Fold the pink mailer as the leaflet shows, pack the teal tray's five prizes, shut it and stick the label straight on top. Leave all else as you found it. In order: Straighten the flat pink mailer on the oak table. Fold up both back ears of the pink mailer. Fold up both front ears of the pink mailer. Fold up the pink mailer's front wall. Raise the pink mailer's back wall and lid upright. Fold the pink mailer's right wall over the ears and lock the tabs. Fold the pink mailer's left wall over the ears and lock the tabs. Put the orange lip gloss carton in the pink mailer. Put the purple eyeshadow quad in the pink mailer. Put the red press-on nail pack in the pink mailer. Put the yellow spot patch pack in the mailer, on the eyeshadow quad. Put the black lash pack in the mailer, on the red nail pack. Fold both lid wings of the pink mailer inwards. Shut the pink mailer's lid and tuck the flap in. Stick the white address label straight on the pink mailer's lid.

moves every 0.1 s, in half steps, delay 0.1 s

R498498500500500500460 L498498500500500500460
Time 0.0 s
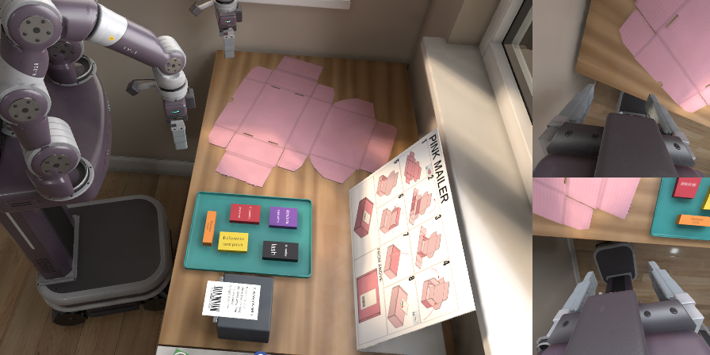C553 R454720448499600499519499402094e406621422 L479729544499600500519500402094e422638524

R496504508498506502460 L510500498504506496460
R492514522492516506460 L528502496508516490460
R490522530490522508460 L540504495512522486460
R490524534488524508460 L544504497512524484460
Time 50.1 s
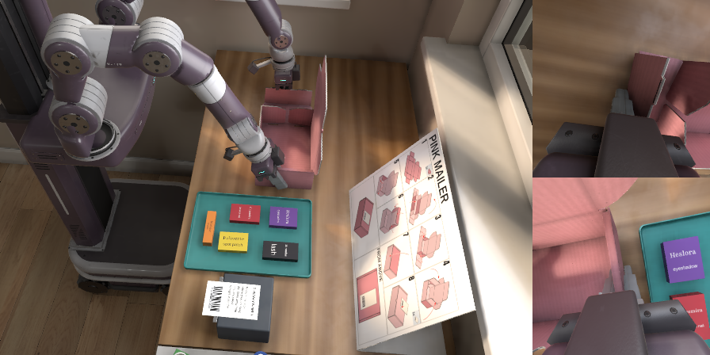C553 R521753435547588498494500400013e455646434 L526755513513599491494492401000e476643522

L496464482468500502500
L496460482466502504500
L496462484464502503520
L496470486464500501500
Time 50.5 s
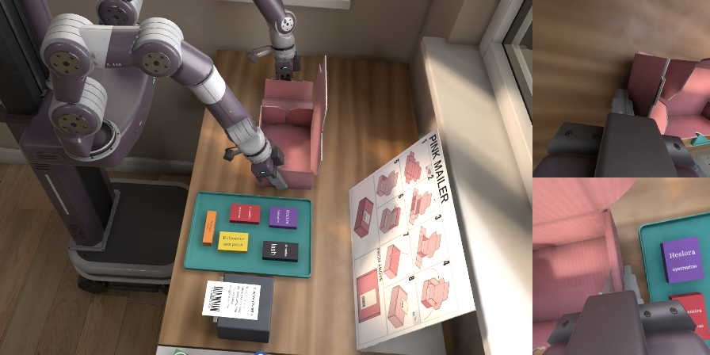C553 R521753435547588498495500400013e455646434 L525748511512595471494472404000e474640527

L498476486462500501540
L500482484460500501525
L500488484460500501530
L498486480468500502500
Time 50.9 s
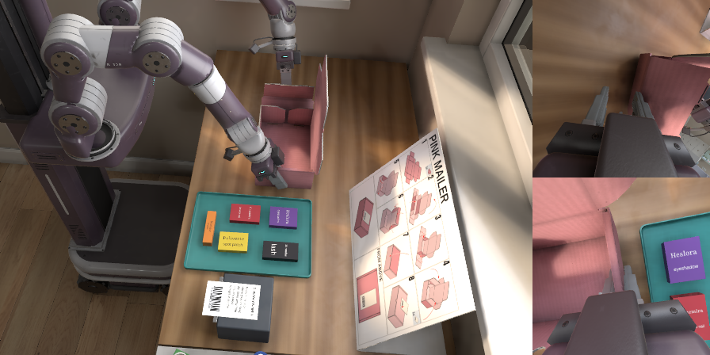C553 R521753436547588498495501400013e455646434 L525744508510584447495448415044e474642534

L498482470476498500500
L499482454488492492500
L499484444500488484500
L497482434516488482500
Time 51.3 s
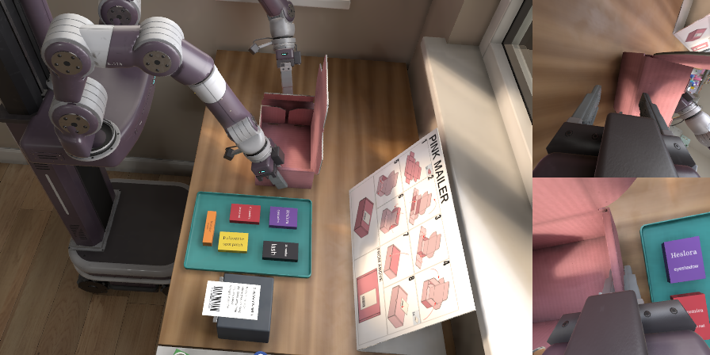C553 R521753436547588498495500400013e455646435 L525741502513574434496434425070e475644535

L495484428530490486492
L497502438536492489500
L501524458536494487494
L500538482536494483500e491502448
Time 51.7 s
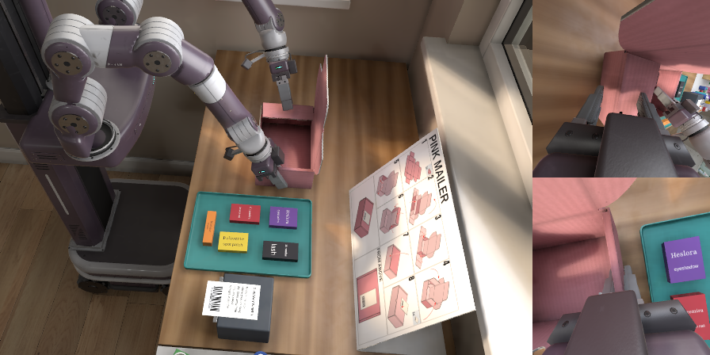C553 R521753436547588498495500400013e455646435 L525739487527583452495451413058e467636519

L500540500536494481489e489508458
L498540512536494483500
L498538516536496483490
L500524522538496483482
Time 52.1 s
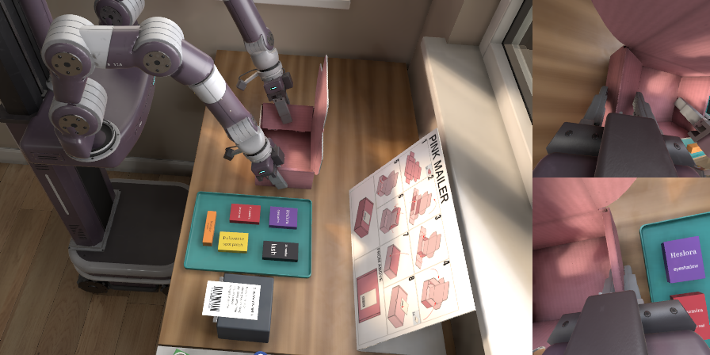C553 R521753436547588498494500400013e455646435 L525747487538588472494473404047e465638513

L498518522536498485479
L498518514530498488500
L498520506522500492494
L498518504512500496496
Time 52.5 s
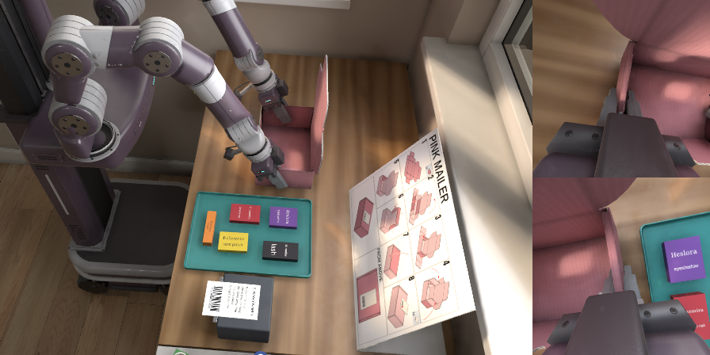C553 R521753436547588498495501400013e455646435 L525750490549587494493497400019e458644508

L498518500504500500492
L500514500502500502492
L500510500502500502485
hold
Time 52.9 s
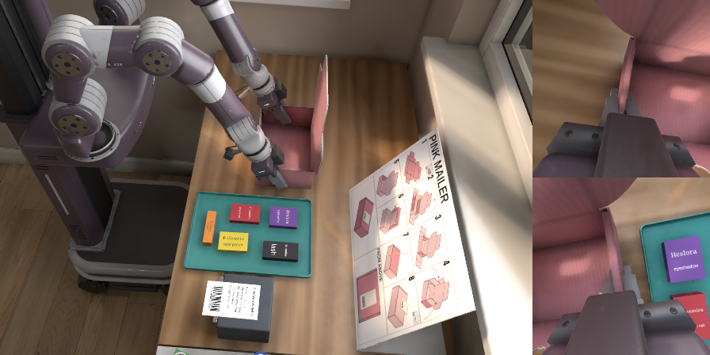C553 R521753436547588498494500400013e455646435 L525751491550586498494501400014e458646507

hold
hold
hold
hold
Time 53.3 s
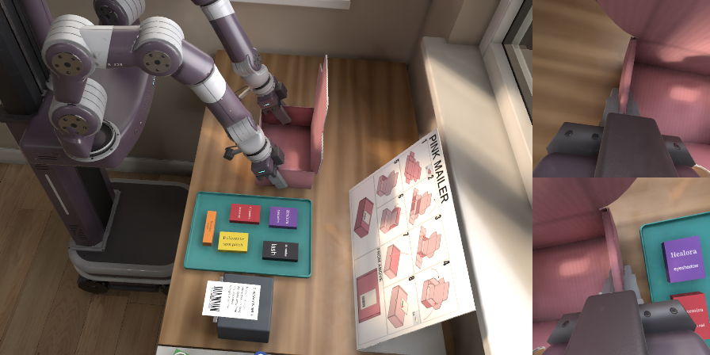C553 R521753436547588498494500400013e455646435 L525752491550586498494501400012e458646508

hold
hold
hold
hold
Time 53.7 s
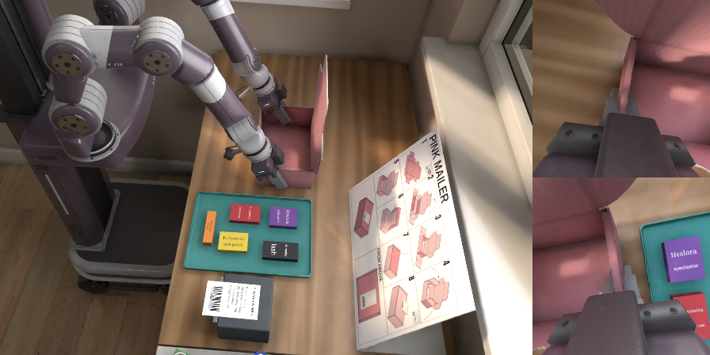C553 R521753436547588498494500400013e455646435 L525752491550587498493501400012e458646508

hold
hold
L500510498504500500508
L500512500
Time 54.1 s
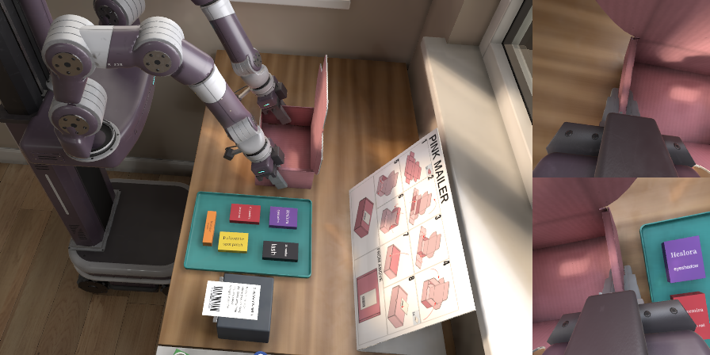C553 R521753436547588498494500400013e455646435 L525752491550586498493501400012e458646508

L500516500502500498508
L500520500502500496500
L500520500504500494508
L500522498
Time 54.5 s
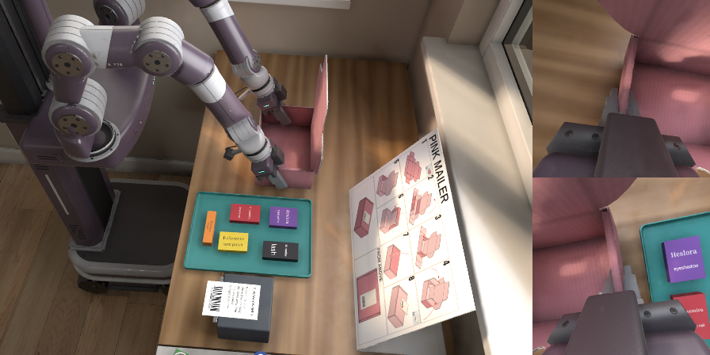C553 R521753436547588498494500400013e455646435 L525753491551586498493502400014e457647508

L500524498506500494500
L500526498508500492500
L500526496510502492508
L500524496510502492500
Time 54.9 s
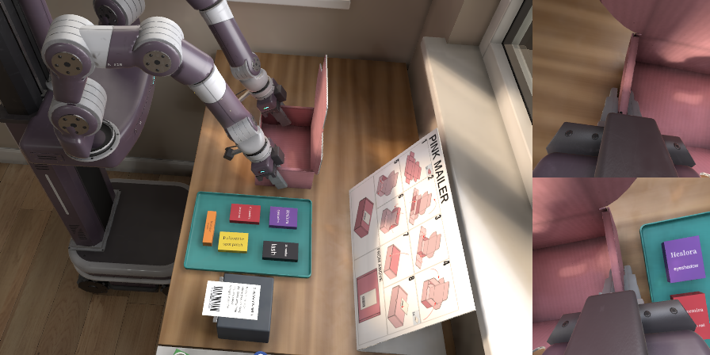C553 R521753436547588498494500400013e455646435 L525754491552585500494504400015e457648507

L500524496510500492500
L500524496512500492500
hold
L500524494508498492508
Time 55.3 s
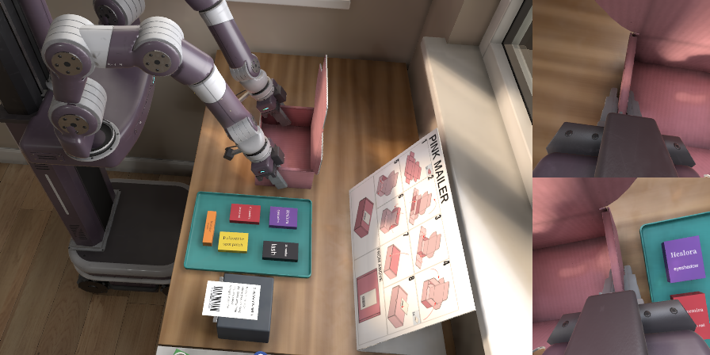C553 R521753436547588498494500400013e455646435 L525754492552585503492508401016e458649506

hold
hold
hold
R498502500 L498510496504498496500
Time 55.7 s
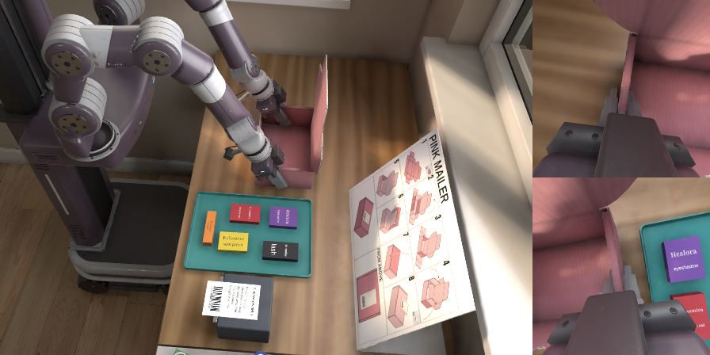C553 R521753436547588498494500400013e455646435 L525754492553585503492509401016e458649506

R496500500500500500500 L496500498500500498500
R496498498 L498496498
hold
L500496500502502496500
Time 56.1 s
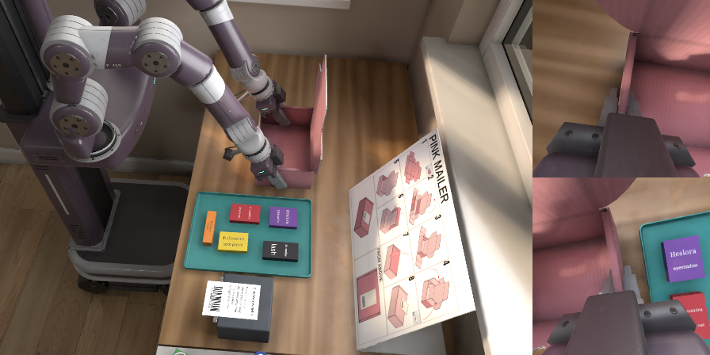C553 R521753435547588498495501400013e454646434 L525754491551586503493508401016e457648506

hold
R498500502e514492502
R498500502e516492502
R498500502500500500500e514494500
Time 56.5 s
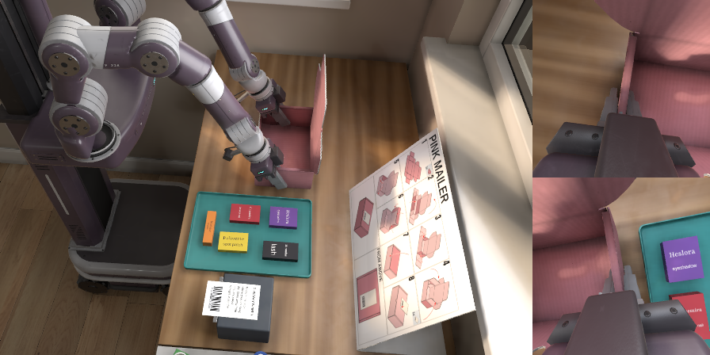C553 R521753435548588498495501400013e454646434 L525753491552585503493508401016e457648506

hold
hold
R498498502
R498498502502500502517 L500498500502500498520
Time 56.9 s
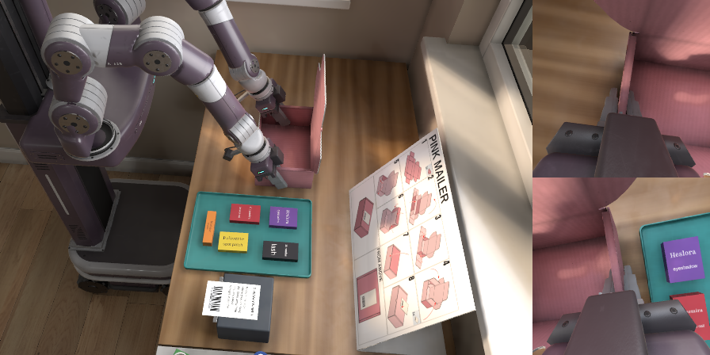C553 R521753435548588498495500400013e455645435 L525753491552585503492508401016e457648506

R498496502 L500496498
R496488502 L500490498
R498474500500500500500 L500474500
R498458500504500506500 L500454500490502502500
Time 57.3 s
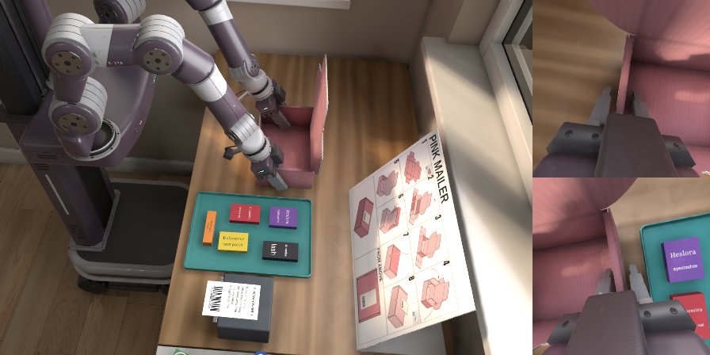C553 R521751436547588499495501400030e455642435 L525752491552585503492509401036e457645506

R498446502512498518500 L498440496470502510500
R498442506520494528500 L502430494456500515500
R496442506524492534500 L504424492450500517500
R490436506527492540500 L502422492446502517500
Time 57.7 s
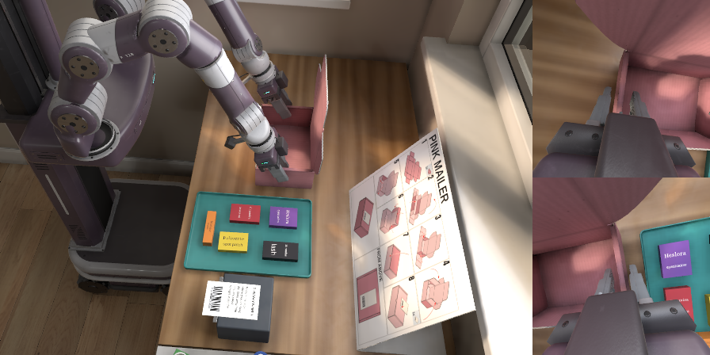C553 R521742436539592505496507400030e461631433 L525741490548587488492491401036e458635511

R478440492523502538500 L498428498450496519500
R464456475516526522500 L498442518462474521500
R449474461508550512500e444492485 L500456532474456524500e502486518
R439488453506560508500 L501462538478448526500e488478520
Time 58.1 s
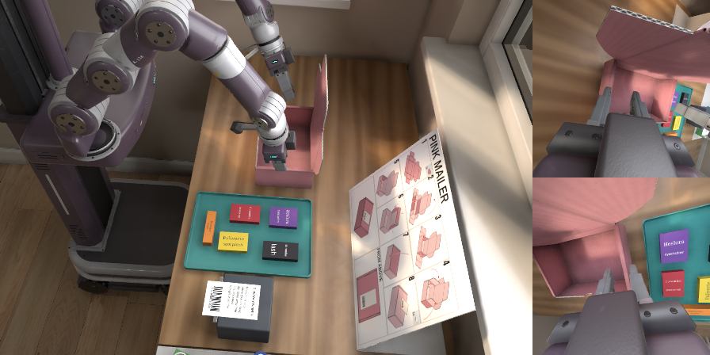C553 R517731435518597519488521403030e460624427 L525726490539584462502458409036e460623519

R431496447504566508507 L501462542478444528512e482482520
R433498449504564506500 L505456542480444526500
R437506451504562508500 L505462540482448524500
R437506451504562508500 L505462540482448526500
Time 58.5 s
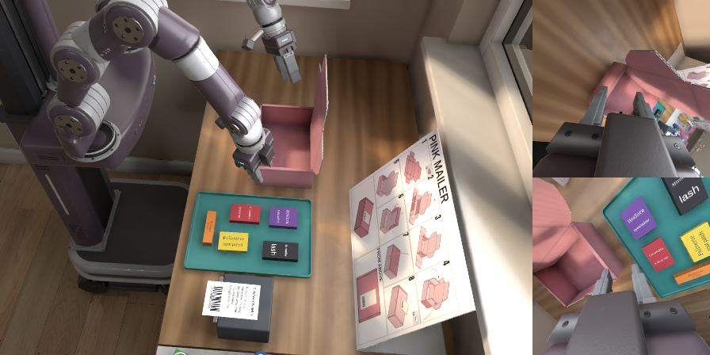C553 R505729425521597514448523418037e449620424 L526719498537585464543450425048e457619523

R435506451502562508500 L503464538482448526500
R435508451502562506500 L503462538482446526500
R435512451502562508500 L507464536482446524500
R435522453504562512500 L520466532482446524500
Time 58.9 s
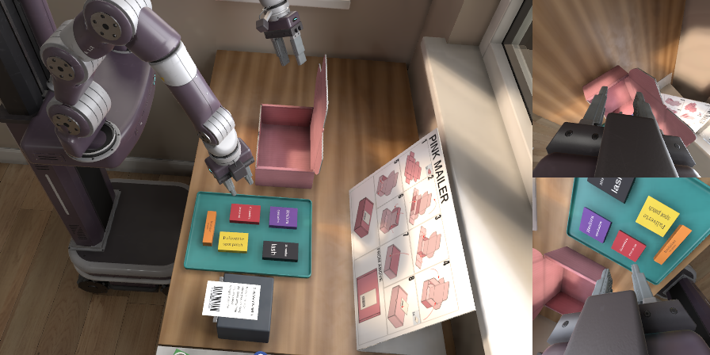C553 R492731415521598507416521449037e443617421 L527711507535587466575452454048e453616526

R439532455502562514500 L532472524482452524500
R445542459502562516500 L542482513486462518500
R450546465502556518500 L548490503492474512500
R464534477500532512500 L550494497496488504500
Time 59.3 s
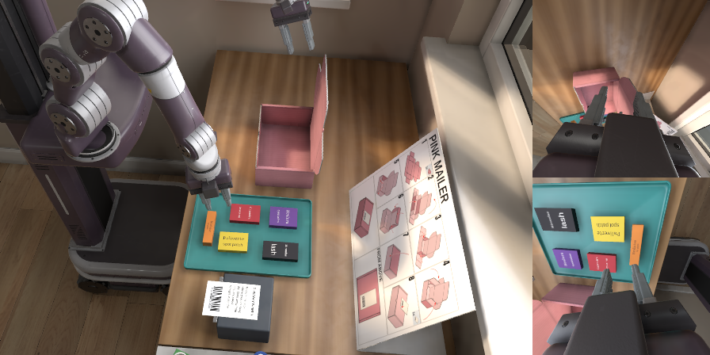C553 R479738405512599501401512497037e445619415 L535705512532589467593464491048e458619528

R478520488498512506500 L548496497
L532496498
L516496498
hold
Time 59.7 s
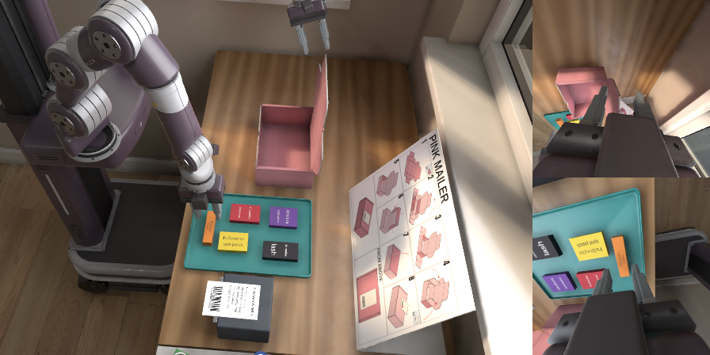C553 R475742402507600500400507506037e446621414 L544705511532589467593465494048e463623528

L500498500
hold
hold
R496540500502500508500
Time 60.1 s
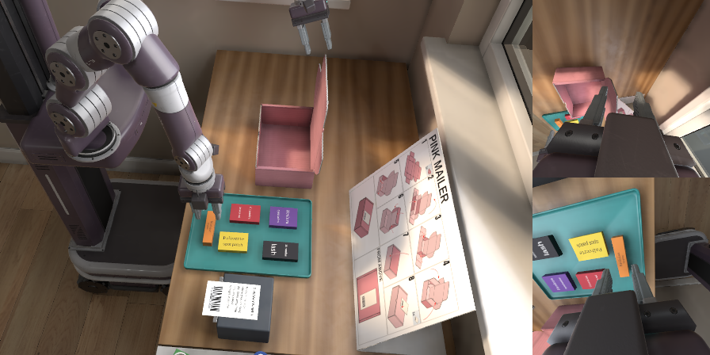C553 R475742402507600499400507506037e447621414 L544705511532589467593464494048e463623528

R494574502502500514500
R496568502500500512500
R498536502500498504463 L500500500
hold
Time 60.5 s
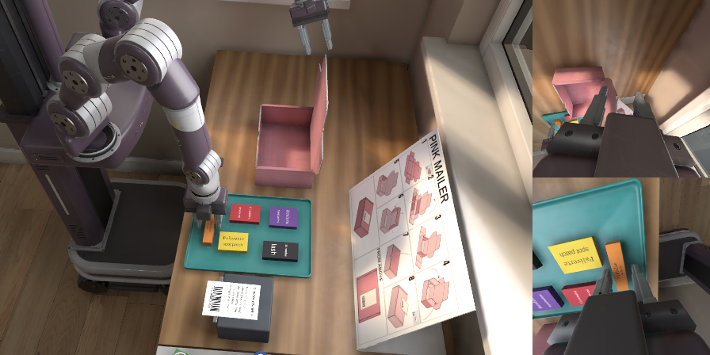C553 R475754402500600500400500506037e456629410 L544705511532589467593464494048e463623528

hold
hold
hold
R500486500
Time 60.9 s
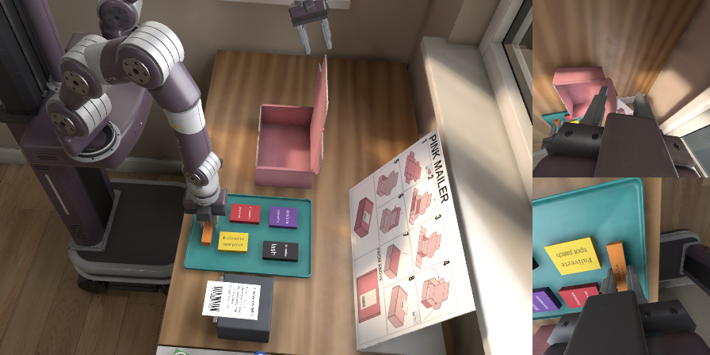C553 R474754402500600500400500505021e457630410 L544705511532589467593464494048e463623528

R500464502500500498500
R504428506498500490500
R514404516498500480500
R531412546500500480500
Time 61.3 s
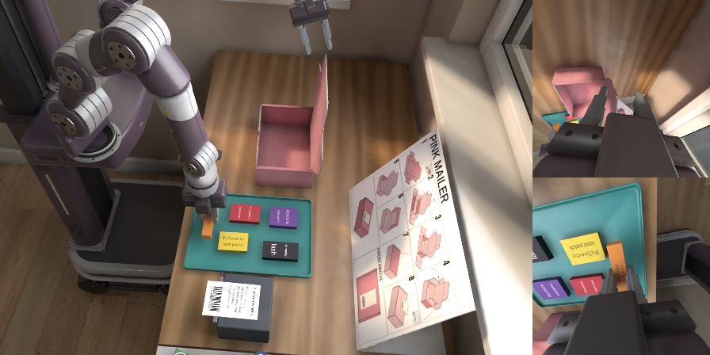C553 R475744403505600499400505505021e451624412 L544705511532589467593464494048e463623528

R549438577500500486500
R563462597500500492500
R565474605502498494500
R563480607
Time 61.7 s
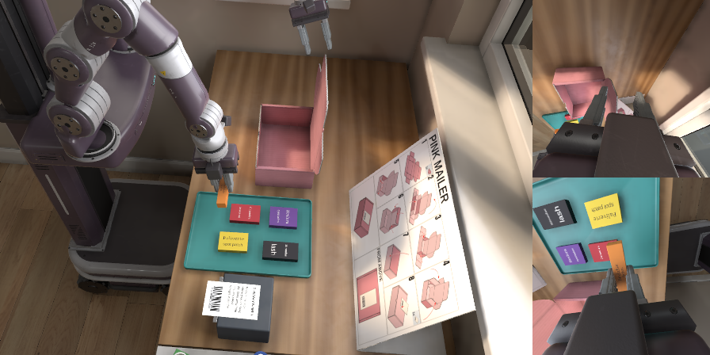C553 R486733419514599498401514506021e443616424 L544705511532589467593464494048e463623528

R561482607
R561484607
R561490607
R563498607504498498500
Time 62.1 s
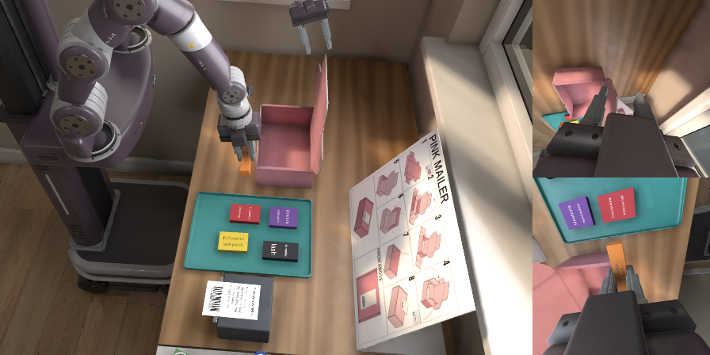C553 R498729440515599498401515505021e447617435 L544705511532589467593464494048e463623528

R563506605
R561512605
R557514599
R539510571
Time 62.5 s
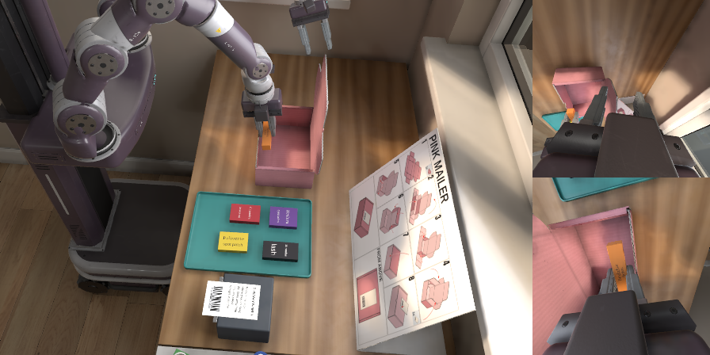C553 R511731461515599499401515505021e455623446 L544705511532589467593464494048e463623528

R521506536
R508500512
hold
R498498500
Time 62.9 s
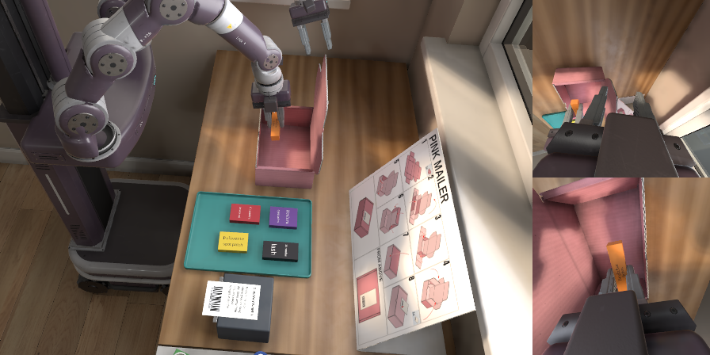C553 R515732468516599499401516505021e459628451 L544705511532589467593464494048e463623528

R498500500
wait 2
R496538500500500510500
R494578500502500520500
R492598498502500522500
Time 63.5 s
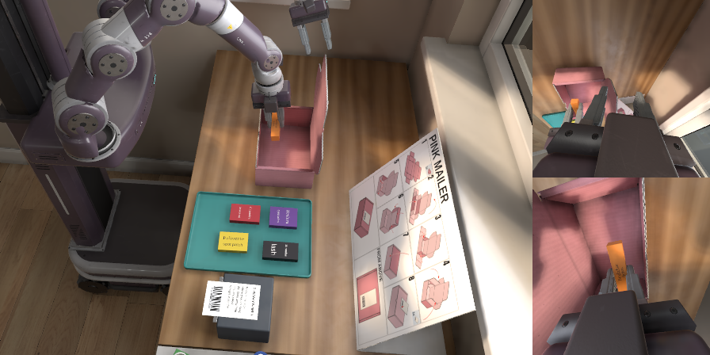C553 R515734469513599499401513504021e461630452 L544705511532589467593464494048e463623528

R494592498502500518500
R494564498
R494534500
R496510500
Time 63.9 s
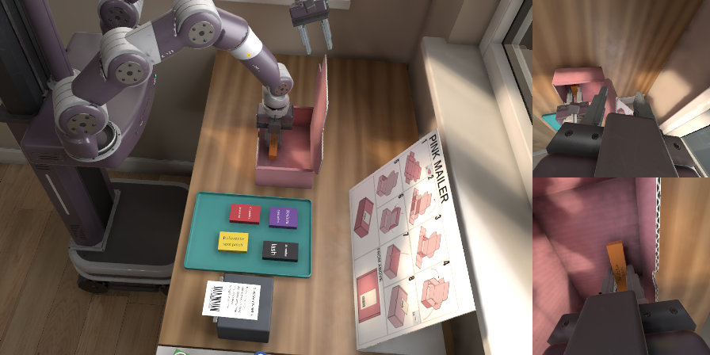C553 R515753469500600500400500504021e471643454 L544705511532589467593464494048e463623528

R498500500500500500510
R500488498500500500509
R500472498
R500446500500500492500
